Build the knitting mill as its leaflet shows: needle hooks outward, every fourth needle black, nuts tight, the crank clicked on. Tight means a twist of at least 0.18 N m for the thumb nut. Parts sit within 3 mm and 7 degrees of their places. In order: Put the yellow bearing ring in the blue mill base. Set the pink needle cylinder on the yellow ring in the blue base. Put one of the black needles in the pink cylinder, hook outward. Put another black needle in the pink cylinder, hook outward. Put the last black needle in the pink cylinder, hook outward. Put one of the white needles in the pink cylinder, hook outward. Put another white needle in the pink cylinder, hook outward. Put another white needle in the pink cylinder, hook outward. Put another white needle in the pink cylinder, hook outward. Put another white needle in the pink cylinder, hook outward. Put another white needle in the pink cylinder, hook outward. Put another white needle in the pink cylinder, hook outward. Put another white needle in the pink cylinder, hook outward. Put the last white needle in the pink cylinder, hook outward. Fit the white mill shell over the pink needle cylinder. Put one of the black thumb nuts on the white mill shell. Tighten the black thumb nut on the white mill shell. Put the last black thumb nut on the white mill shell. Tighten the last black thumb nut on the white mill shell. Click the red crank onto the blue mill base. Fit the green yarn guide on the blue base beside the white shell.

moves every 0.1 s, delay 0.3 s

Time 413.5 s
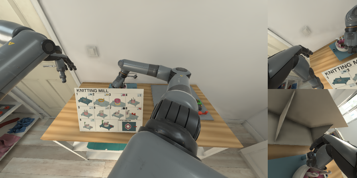C542 R472627378489599509437500422034t516521624i526572625m506571625r487542561e559566343 L418565351500600500514500401096t517513622i529394623m506393625r482393621e417546241 E442542

Rr500499502
hold
hold
R500499499t500505500i500495500m500495500
hold
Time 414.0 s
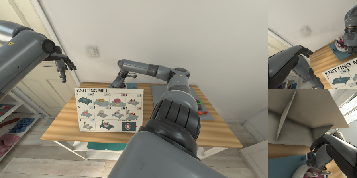C542 R471627379489599509437500423032t517522624i526571625m506571625r487540567e559566343 L418564351500600500514500401096t517513622i529394623m506393625r482393621e417546241 E442542

Rt500505500i500495500m500495500
Rt500501500i499495500m500495500
Rt500499500i500495500m500495500
Ri499494500m500495500
Ri500500499m500495500
Rt501507499i500496499m500497499
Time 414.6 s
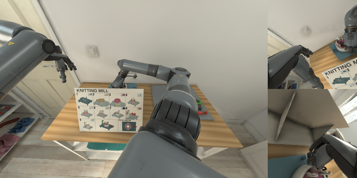C542 R471627378489599509437500423022t517526624i525565625m506564625r487540567e559566343 L418564351500600500514500401096t517513622i529394623m506393625r482393621e417546241 E442542

Rt502521494i499490496m500493496r500500498
Rt503526492i499487496m500490495r500500497
Rt502523492m500490495
Rt503523493i499486496m500489495r500500497
R500499500500503500500r500500497
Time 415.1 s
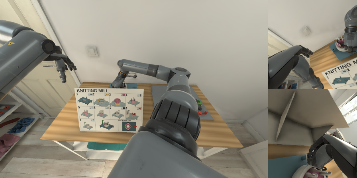C542 R471627378489599509437500423017t516528623i525563625m506561624r487540564e559566343 L418564351500600500514500401096t517513622i529394623m506393625r482393621e417546241 E442542

R500499500500507500500r500500497e506492498
R500500500500511500500
R500500500500513500500t504525492i499485495r500500497
R500500500500513501500t505528490i499484494m500487494
R500500500500512501500t506531488i499483494m500485493r500501497
R499500500500512500500t507532487i499483493
